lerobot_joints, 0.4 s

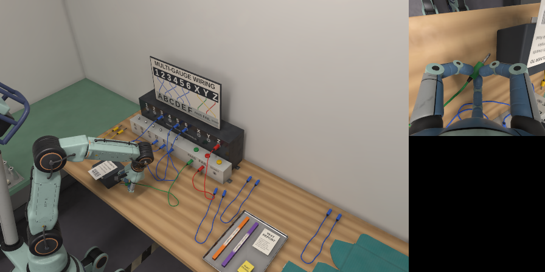R joints 23 2 105 25 81 -83, 375 -46 49, -15 42 -89, 65 72 23, 12, tips 0 -15 132, 11 6 129, -11 9 132. Torso joints 19. Base. Camera -168 -976 1186, 58 50 -65, 64 -77 -3
{"j1.pos": 22.9, "j2.pos": 1.8, "j3.pos": 104.8, "j4.pos": 25.1, "j5.pos": 80.5, "j6.pos": -82.5, "grip.pos": 9, "thumb_x.pos": 0.0, "thumb_y.pos": -15.3, "thumb_z.pos": 132.1, "index_x.pos": 11.3, "index_y.pos": 6.4, "index_z.pos": 129.3, "middle_x.pos": -11.2, "middle_y.pos": 9.0, "middle_z.pos": 132.4, "t1.pos": 18.5, "forward.pos": 0.0, "left.pos": 0.0, "turn_left.pos": 0.0}

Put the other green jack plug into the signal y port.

{"j1.pos": 27.4, "j2.pos": -6.1, "j3.pos": 102.4, "j4.pos": 30.0, "j5.pos": 85.3, "j6.pos": -64.7, "grip.pos": 0, "thumb_x.pos": 0.0, "thumb_y.pos": -6.4, "thumb_z.pos": 126.2, "index_x.pos": 8.3, "index_y.pos": 4.3, "index_z.pos": 128.5, "middle_x.pos": -1.2, "middle_y.pos": -3.2, "middle_z.pos": 122.6, "t1.pos": 18.5, "forward.pos": 0.0, "left.pos": 0.0, "turn_left.pos": 0.0}
